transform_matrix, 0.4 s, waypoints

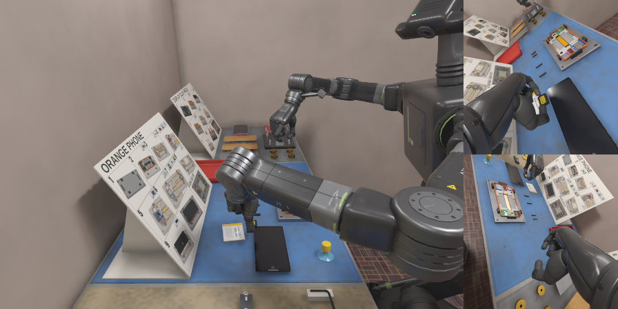R 479 -157 107, 0 0 -100, 55 83 0, 15, tips 17 26 107, 17 68 108, 6 44 74, -10 40 66, -21 39 59. L 527 279 41, -2 0 -100, -23 97 1, 12, tips 17 -28 107, 18 -64 108, 6 -45 63, -10 -42 57, -22 -41 51. Base. Camera 399 875 470, 25 -90 -37, -97 -25 -5
right matrix: -0.835 0.551 0.002 0.479 0.551 0.835 0.000 -0.157 -0.001 0.001 -1.000 0.107; gripper: 0.015; thumb: 0.017 0.026 0.107; index: 0.017 0.068 0.108; middle: 0.006 0.044 0.074; ring: -0.010 0.040 0.066; little: -0.021 0.039 0.059
left matrix: -0.972 -0.233 -0.024 0.527 -0.233 0.973 0.000 0.279 0.024 0.006 -1.000 0.041; gripper: 0.012; thumb: 0.017 -0.028 0.107; index: 0.018 -0.064 0.108; middle: 0.006 -0.045 0.063; ring: -0.010 -0.042 0.057; little: -0.022 -0.041 0.051
base: 0.000 0.000 0.000

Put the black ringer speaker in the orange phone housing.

right matrix: -0.839 0.544 -0.002 0.479 0.544 0.839 0.004 -0.157 0.003 0.002 -1.000 0.107; gripper: 0.014; thumb: 0.017 0.026 0.106; ring: -0.010 0.041 0.066
left matrix: -0.973 -0.215 -0.078 0.503 -0.214 0.977 -0.021 0.178 0.081 -0.004 -0.997 0.050; gripper: 0.000; thumb: 0.017 -0.034 0.104; index: 0.019 -0.058 0.106; middle: 0.007 -0.044 0.063; ring: -0.010 -0.041 0.057; little: -0.022 -0.042 0.051
base: 0.000 -0.001 0.001
